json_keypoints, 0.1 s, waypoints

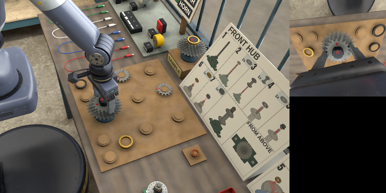R 369 -190 77, 0 0 -100, -21 98 0, 76. Base. Camera 213 -766 828, 30 56 -77, 92 -40 7
{"arm": {"points": [368.9, -190.4, 197.3, 379.5, -237.0, 77.2, 359.1, -143.4, 77.4]}, "base": [0.0, 0.0, 0.000]}

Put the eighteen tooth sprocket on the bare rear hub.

{"arm": {"points": [368.6, -190.5, 197.1, 377.8, -231.3, 77.1, 359.8, -149.1, 77.2]}, "base": [0.1, 0.2, 0.000]}
